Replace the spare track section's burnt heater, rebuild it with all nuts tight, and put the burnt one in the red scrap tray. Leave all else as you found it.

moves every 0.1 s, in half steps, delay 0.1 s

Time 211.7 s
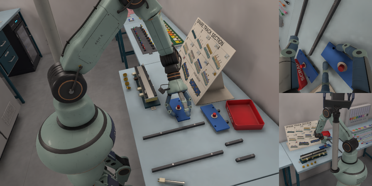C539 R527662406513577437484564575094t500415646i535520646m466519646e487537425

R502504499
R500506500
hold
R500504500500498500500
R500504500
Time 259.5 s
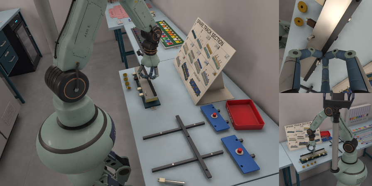C539 R494653467488599499597512521003t500484631i507502631m495502631e466522429

Rt500503502i497500502m501501501
Rt500503503
Rt500503502i497501501
Rt500504501
Rt500505500m503500499
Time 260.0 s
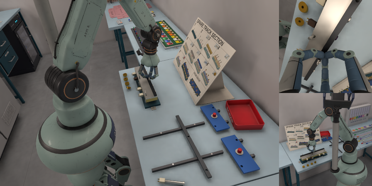C539 R493653466488599499597512521001t500489633i506502633m494502634e466522429

Rt500505500
Ri498500499
Rt500503498i495497497m506497496
Ri494497496
hold
hold
Rt500503498i495497497m505497496
hold
Ri496497497
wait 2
R500494500t500502498i497497497m503498496
R500490500t500496499i504501498m497502498
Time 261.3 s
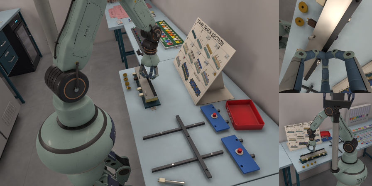C539 R493652466488599499597512521000t500492633i506503634m494503634e466522429

R500488500497500499500t500487499i514507499m487507498
R500490500t500483501i518510499m483510499
R500494500t500486501i515509500
Rt500493499i508505500
R500500500t500498499
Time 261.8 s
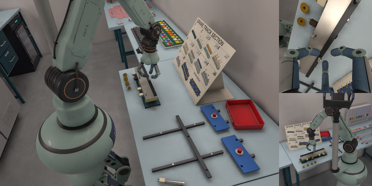C539 R494650466489599498597512521037t500474633i523513632m477512632e465521428

hold
hold
Ri499500500m501500500
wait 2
R498514501500498500500
R498524501
R500524500
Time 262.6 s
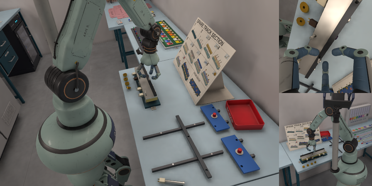C539 R493653466488599498597512522037t500473633i523513632m477513632e466522429

R502516499
R500510500
hold
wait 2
Rt500505500i496498500m504498500
hold
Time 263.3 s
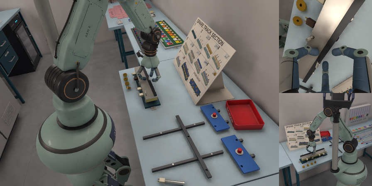C539 R493655466488599498597512522037t500474633i523513632m477513632e467523430

Ri496498500m504498500
Rt500503500i496498500m504498500
Rt500498500i496498500m504498500
R500500500i496498500m504498500
Ri496498500m504498500
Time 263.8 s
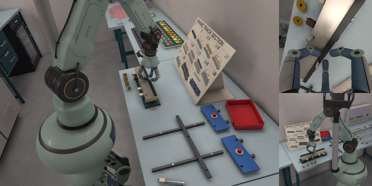C539 R493655466488599498597512522025t500477633i517510632m483510633e467523430

Ri496498500m504497500
Ri496498500m504497500
Ri496498500m504497500
Ri496497500m505498500
Ri496497500m505497500
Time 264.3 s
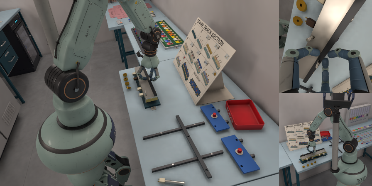C539 R493655466488599498597512522018t500476633i511507632m489506633e467523430

Ri496497500m505497500
Ri496497500m502498500
Ri495497500m500500499
Rt500503500i499499499m502498499
R497500499t500507498i495496495m507496495
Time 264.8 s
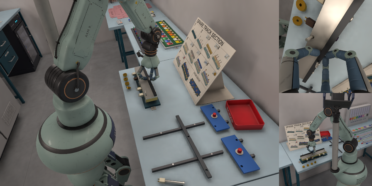C539 R494655467489599498597512522012t500476633i507505634m492505633e467523430

Rt500512495i489493490m513492490
Rt500515492i484489484m518489484
Rt500512494i486491487m515490487
Rt500508496i489492490m512492490
hold
R497502499t500506497i493494494m507493494
Rt500503498i497496496m504495496
hold
Ri496496497
hold
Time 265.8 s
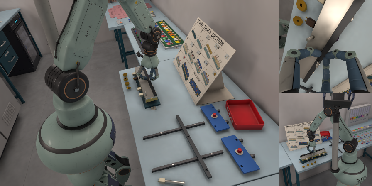C539 R493655466488599498597512522008t500480632i506505633m494505633e467523430

hold
Rt500503499
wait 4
R500500500
hold
hold
hold
R500500500
hold
hold
hold
Ri497496497m503496497
Rt500501499i503499498m498499498
R497502499t500497500i512505500m488504500
Rt500494501i517508500m483508500
Ri516508501m483508500
Rt500497500i508505500m490505500
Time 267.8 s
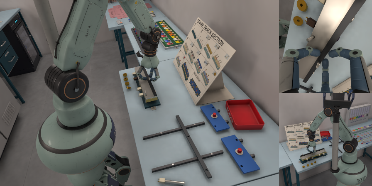C539 R493655466488599498597512522032t500474633i521511632m480511632e467523430

Ri503502500m496502500
Ri499500500m500501500
Ri499500500m501500500
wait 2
R501500502
R503500501
hold
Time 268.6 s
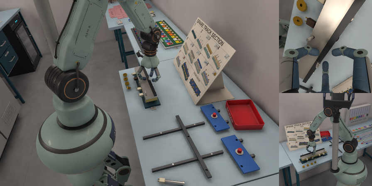C539 R493655466488599498597512522037t500474632i523513632m477513632e467523430

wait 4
R500502500
R500504500
hold
R500502500
R500502500
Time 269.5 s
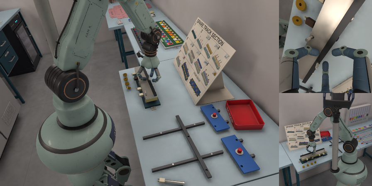C539 R494656466488599498597512522037t500474632i523513632m477513632e467524431

R500504500
hold
R500502500
R500500500
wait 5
R498500501t500504500i496498500m504498500
hold
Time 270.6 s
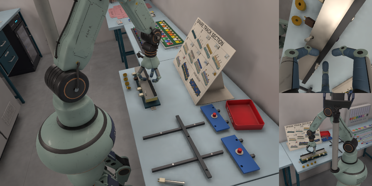C539 R493656466488599498597512522035t500475632i522513632m478513632e467524431

R497500499t500504500i496498500m504498500
Rt500503500i496497500m504498500
R500498500i496497500m504498500
R500498500499500503500t500503500i496497500m504498500
Rt500498500i496498500m504498500
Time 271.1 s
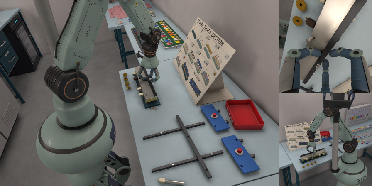C539 R493656466488599498597512522023t500479632i516509632m484510632e467524431

Ri496498500m504498500
Ri496497500m504497500
Ri496497500m504497500
Ri496497500m504497500
Ri496497500m504497500
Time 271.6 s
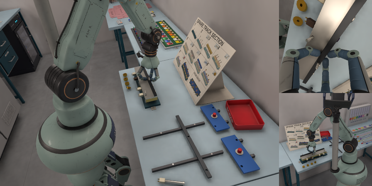C539 R493656466487599498597513522017t500477632i511507633m489507633e467524431

Ri495497500m504497500
Ri495496499m505497499
Ri495496499m505496499
Rt500503500i498498498m501498498
Rt500508497i493494493m506495494
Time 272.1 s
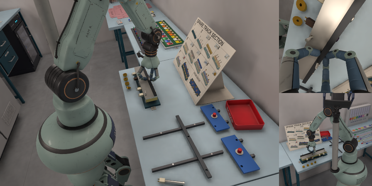C539 R493656466487599498597513522011t500477633i507506634m493505634e468524431

Rt500512495i488491488m512492489
Rt500513493i484489485m515489486
Ri485489486
Rt500513493i485489486m515489487
R498500501
R500500500
R501498502
R501496502
R500494500m515489486
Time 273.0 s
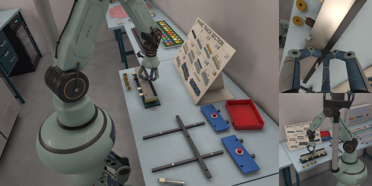C539 R493656467487599497597513522007t500481632i505505633m494505632e468524431

R500492500502500499500
R500488500i485489485
R500486500503500501500
hold
hold
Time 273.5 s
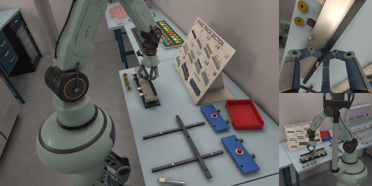C539 R493654467487599499597512522007t500481633i505505633m495505632e467522429

hold
hold
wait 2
R500494500
R500488500
R500486500
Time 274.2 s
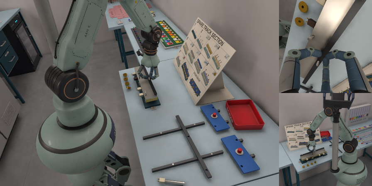C539 R493653467487599499597513522007t500481633i505505633m495505632e466522429

R500486500
hold
R500494500
hold
hold
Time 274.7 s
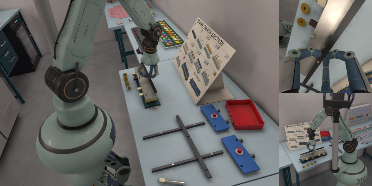C539 R493651467487599499597513522007t500481633i505505633m495505632e465521428

hold
hold
hold
R500490500
R500482500
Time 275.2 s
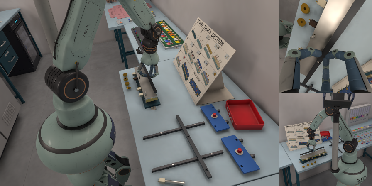C539 R493650467487599499597513522007t500481633i505505633m495505632e465521428

R500480500
R502478499
R503472501
R499468498
R498470490
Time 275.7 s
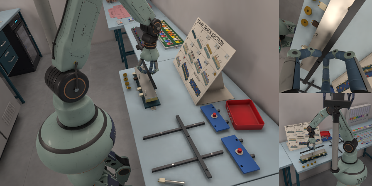C539 R493644466487599499597513522007t500481633i505505633m495505632e462518425

R500472478
R502478458
R503484436
R508490416
R513494403
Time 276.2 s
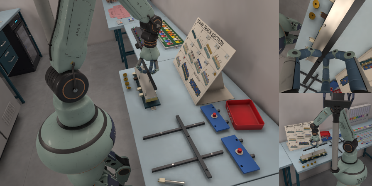C539 R494639452487599499597513522007t500481633i505505633m495505632e458513415

R521500397
R530504398
R541508402
R549512405
R551514406
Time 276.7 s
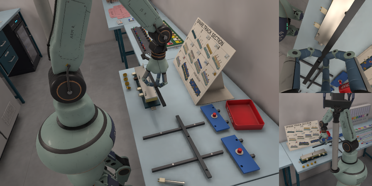C539 R504640425487599500597513522007t500481633i505505633m495505632e461512405

R552516408
R547518406
R541520402
R532524402t500513491i485491486
R527530401
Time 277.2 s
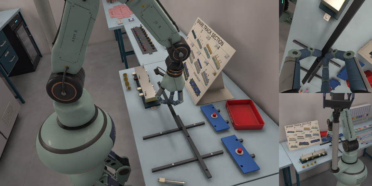C539 R516646399487599500597513522005t500480634i505503632m495503632e471516396

R517538403
R511544404
R506542413
R502542419
R499536437
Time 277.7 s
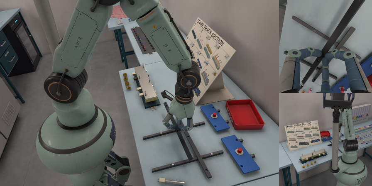C539 R519657375487599500597513522005t500480634i505503632m495503632e480523385

R501526456
R500512478
R499504494
hold
hold
hold
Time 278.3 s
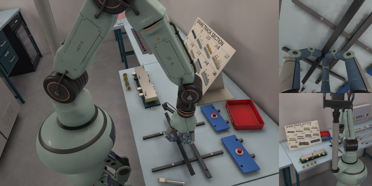C539 R519661368487599499597513522005t500480634i505503632m495503632e483525381

hold
hold
R503514497500498500500
R508528492
R506526493500498500500
R503518497
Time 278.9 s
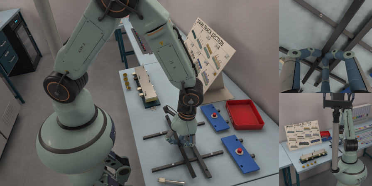C539 R520665367487599499596513523005t500480634i505503632m495503632e486529380

R500512500
R498510501
hold
R500510500
hold
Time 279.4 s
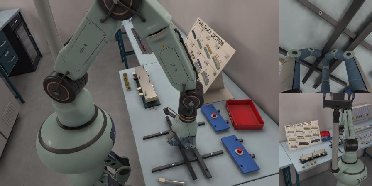C539 R520666367487599499596513523006t500480633i505503632m495503632e487529380

hold
R498504501
R498500501
hold
hold
Rt500512492i488493489m512493489
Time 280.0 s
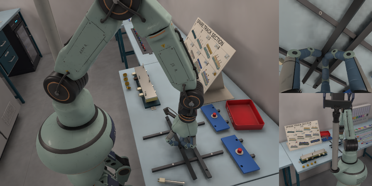C539 R520666367487599499596513523006t500480633i505503632m495503632e487529380

Rt500504496i499500496m500500496
Rt500496499i513507500m487507500
Rt500493500i518510501m482510501
Rt500492501m483509503
Rt500496500i511506501m489506501
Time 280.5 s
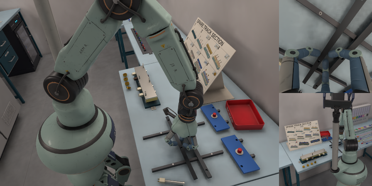C539 R520666367487599499596513523032t500474633i520511632m480512632e487529380

Rt500499500i504502501m496502501
Ri501501500
Rm501500500
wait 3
R500490500
R500470500
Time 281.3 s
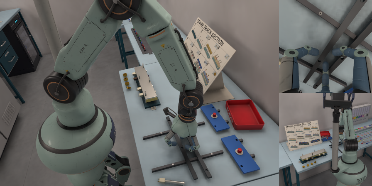C539 R520666367487599499596513523038t500473633i524514632m476514633e486529380

R495460509502498499500
R488464523502496499500
R477468538502490499500
R469470555502486499500
R461468571502482499500
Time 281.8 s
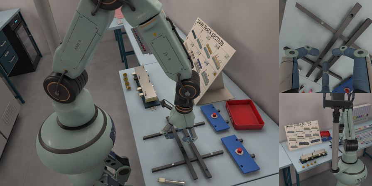C539 R516656374488599499595511529038t500473633i524514632m476514633e477520386

R453468583504476498500
R449470585504474498500
R450470587504470498500
R453470588506468498500
R451470588505468496500
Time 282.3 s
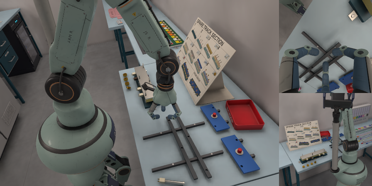C539 R503648396491600499585508551038t500473633i524514632m477514633e462511396

R449470589505466496500
R449470589506464498500
R451470588504466498500
R452472590504466498500
R453480594506466498500
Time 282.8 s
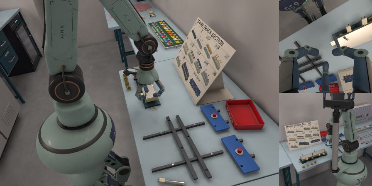C539 R489640420495600499565504576038t500473633i524514632m477514633e446506401

R462490599505468496500
R471502601503470497500
R478512607502472499500
R485520602502476499500
R490522593504478498500
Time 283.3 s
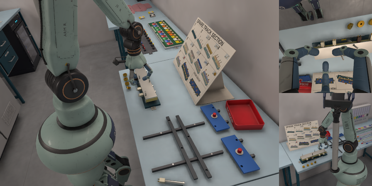C539 R479639447499600499541501591038t500473633i524514632m477514633e447508411

R493522579504484498500
R495518559502490499500
R499510538502494499500
R500504515
hold
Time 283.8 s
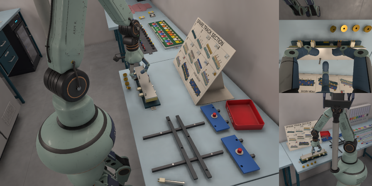C539 R478643463500600500530500595038t500473633i524514632m477514633e450511420

hold
hold
Rt500498502i502501502m498501502
Rt500487510i512506510m488506510
Rt500469515i529516516m471516516
Rt500456512i538522512m462522512
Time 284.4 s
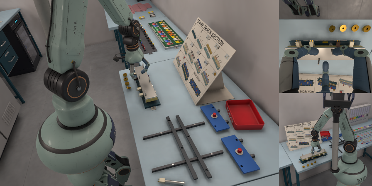C539 R478644463500600501530499595054t500465640i530517639m470517639e450511420

Rt500460504i534520504m466520504
Rt500475498i521513498m479513498
Ri510506498
hold
hold
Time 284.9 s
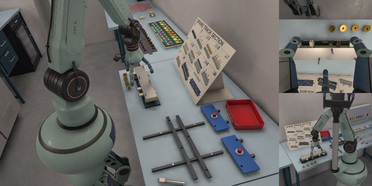C539 R478644463500600501530499595142t500419647i570541647m430541647e450511420

Rt500506501i497498500m501499499
Rt500524506i484490505
Rt500524506i484490505m502498499
Rt500524504i483490504m504497500
Rt500524502i483491503m505497501
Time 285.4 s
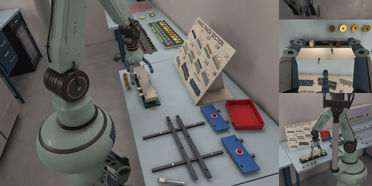C539 R478644463500600501530499595120t500441652i557533651m432539646e450511420

Rt500524500i483491501m506497500
Rt500524498i483491500m504498500
Rt500524496i484490499
Rt500521495i485491498
Rt500518495i486492498
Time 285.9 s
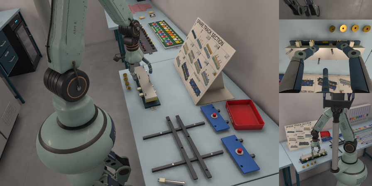C539 R478644463500600501530499595071t500478650i533519652m439536646e450511420

Ri487493498
Ri488493498
Ri489493498
Ri489493497
Ri491495497
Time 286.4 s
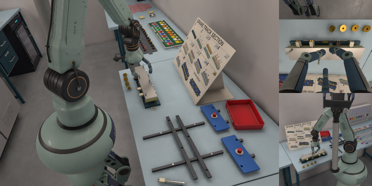C539 R478644463500600501530499595048t500492646i514508649m439536646e450511420

hold
hold
hold
R500518500
R497534499
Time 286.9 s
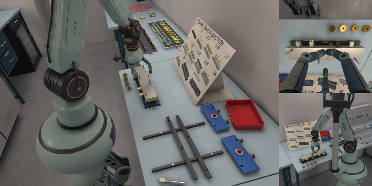C539 R478645463500600501530499595043t500492646i508505647m439536646e451512421

R497542499498500501500
R497542499
R500532500
R500522500
R499512498
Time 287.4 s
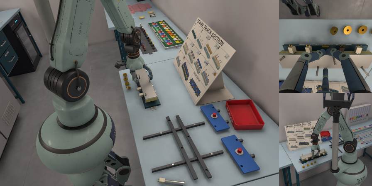C539 R477655463500600500530500595043t500492646i508505647m438536646e456516428

R499504498m501499501
Rm502498501
Rm503498502
Rt500504500i496497499m501500500
R503500501t500505497i492495495m510494502
R505500502t500513492i482489487m523486502
R505500502t500507495i489493492m514492502
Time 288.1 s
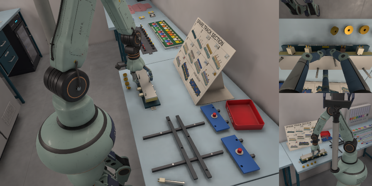C539 R478655463500600500530500595037t500494645i505504646m441534647e456517428

R504502500
Rt500514492i480488485m525486501
Rt500515491i480488484
hold
R500500500
Rt500516490i477486482m529484500
Rt500514491i480488484m524486500
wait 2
R500498500
R500496500i480488485
R500494500
R500492500t500516490i477486482m529484500
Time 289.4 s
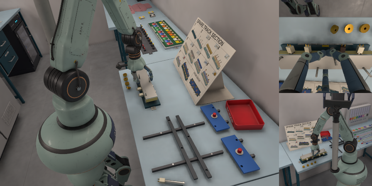C539 R479655464500600500530500595036t500495645i505504645m443533648e457517428

R500490500t500519488i475485479m532481499
R500490500t500521486i472483475m536479497
hold
hold
R500494500
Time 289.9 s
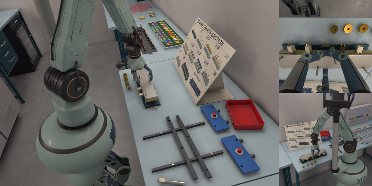C539 R479654464499600500530500595035t500495645i505503645m443532648e456516428

hold
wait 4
R500492500
R500488500
R500484500
R500484500
